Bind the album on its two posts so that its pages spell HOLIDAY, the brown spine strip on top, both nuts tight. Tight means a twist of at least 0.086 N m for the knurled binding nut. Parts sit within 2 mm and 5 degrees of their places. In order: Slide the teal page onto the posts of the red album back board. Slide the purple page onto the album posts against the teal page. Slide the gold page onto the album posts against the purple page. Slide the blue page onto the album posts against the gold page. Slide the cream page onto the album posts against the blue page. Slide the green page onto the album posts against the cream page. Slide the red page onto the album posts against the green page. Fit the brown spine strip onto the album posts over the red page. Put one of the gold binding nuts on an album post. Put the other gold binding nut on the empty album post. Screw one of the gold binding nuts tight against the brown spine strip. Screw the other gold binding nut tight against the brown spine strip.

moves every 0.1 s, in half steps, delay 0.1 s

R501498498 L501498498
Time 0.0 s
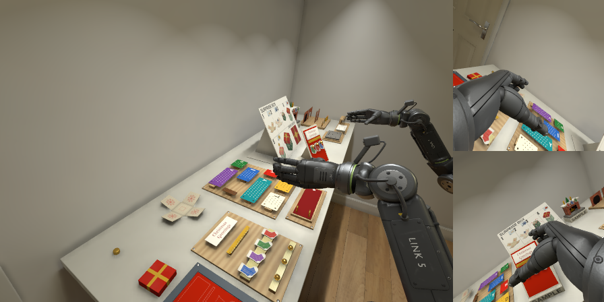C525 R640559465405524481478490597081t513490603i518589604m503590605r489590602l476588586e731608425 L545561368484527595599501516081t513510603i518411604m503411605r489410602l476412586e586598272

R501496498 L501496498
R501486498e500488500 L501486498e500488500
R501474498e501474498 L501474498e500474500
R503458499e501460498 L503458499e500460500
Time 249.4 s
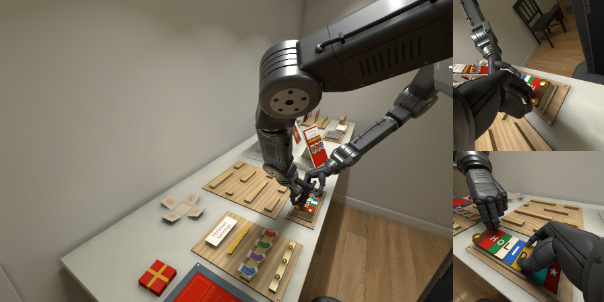C525 R581616411472576442409498541015t514520604i513558605m505536562r492534555l483533550e670536439 L562612390503600502414503450004t505468601i520448606m505454603r492465547l482465543e526510338

R503504498 L500468493500492500500t501503501i499498500m500497500
R504486499 L496460486500490500500t503512502i500490499m500489501r500500502l500501501
R507466503t488495499i500504500 L490456478500484500500t505518503i499484499m500482501r500501505l501502505
R522446515t491488499i500509500 L485450462500476500500t505521502i500483499m500480502r500501504l500501503
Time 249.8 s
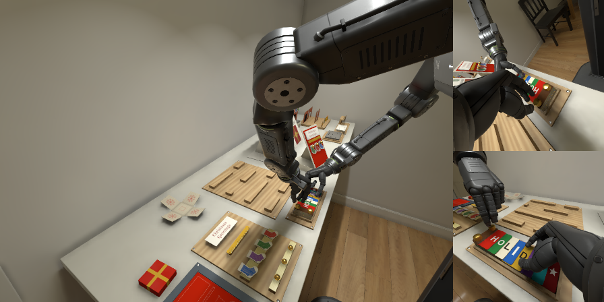C525 R582614411472577442409498541015t507520604i513558605m505536562r492534555l483533550e670535439 L561607389503600502417503444016t507473603i519443606m505447604r492466548l482465543e523506336

R540436529t504486501i500513500 L479446449502470499500t504516501i500487500m500484501l501502503
R558432541t509490501 L476444442502466499500i501493500r500499503l501501502
R565432548t509496501 L476444442499466498500t502505500l501501502
R560440544 L479452449499470498500r500499503
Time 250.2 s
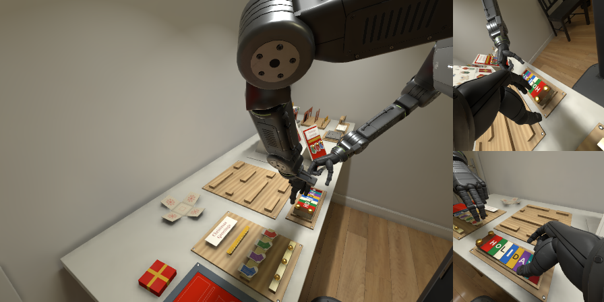C525 R589603417472577443409497541035t509507605i513571605m505536562r492534555l483533550e678527445 L557597380502600503429504429051t511492605i520428606m505429605r492466553l482468547e516496327

R548452536 L485464462500478500500r500500502l500500501
R528472520 L490480478500486500500l500500501
R513488508 Ll500500501
Ll500500501
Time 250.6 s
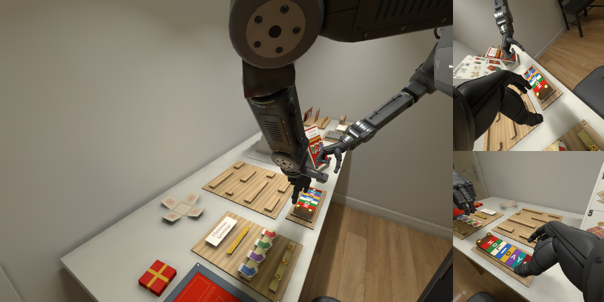C525 R596596423472577443409497541035t512507605i513572605m505536562r492534555l483533550e685515449 L555591374502600503440504420053t513493605i520428606m505428605r492466555l482468549e513489318

hold
hold
R502498496
hold
hold
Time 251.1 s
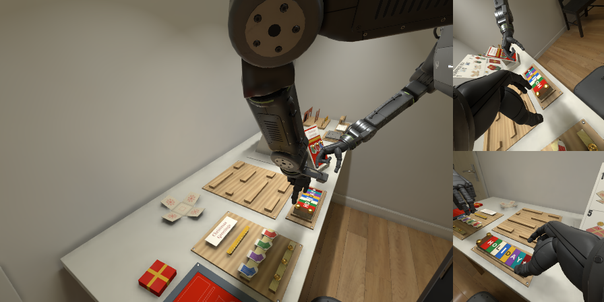C525 R597595423472577443409497541035t512507605i513572605m505536562r492534555l483533550e685515450 L554591374502600503440503420053t513494605i520427606m505428605r492466555l482468550e513489318

hold
hold
hold
hold
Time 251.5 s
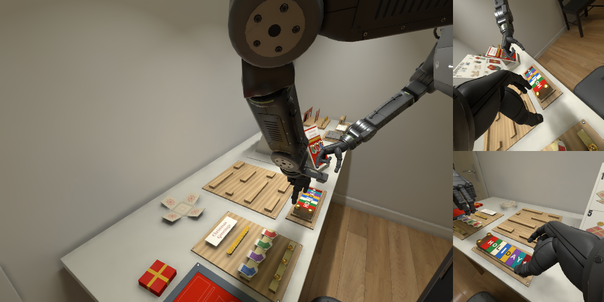C525 R597595423472577443409497541035t512507605i513572605m505536562r492534555l483533550e686515450 L554591374502600503440503420053t513494605i520427606m505428605r492466555l482468550e513489318

hold
hold
hold
hold
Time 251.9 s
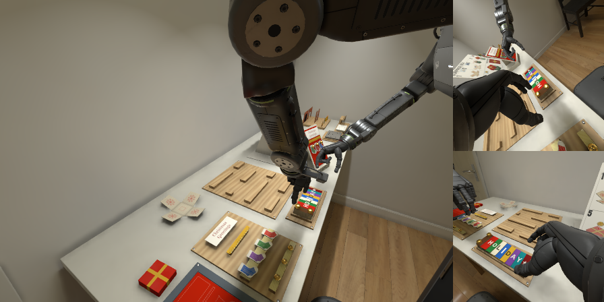C525 R597595423472577443409497541035t512507605i513572605m505536562r492534555l483533550e686515450 L554591374502600503440503420053t513494605i520427606m505428605r492466555l482468550e513489318

done
